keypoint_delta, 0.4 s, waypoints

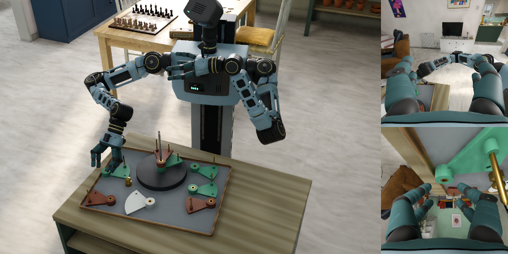R -341 1031 1155, -31 71 -63, 90 0 -44, 46, tips 19 -31 131, 19 31 131, -19 31 131, -19 -31 131. L -64 712 1359, -97 13 23, 23 2 97, 112, tips 19 66 131, 19 -66 131, -19 -66 131, -19 66 131. Base. Camera 1889, -1 59 81, 100 1 0

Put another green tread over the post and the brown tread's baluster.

R500517501529500485471499513t500522495i500471492m500471492r500530492 L500500500500500500500500500
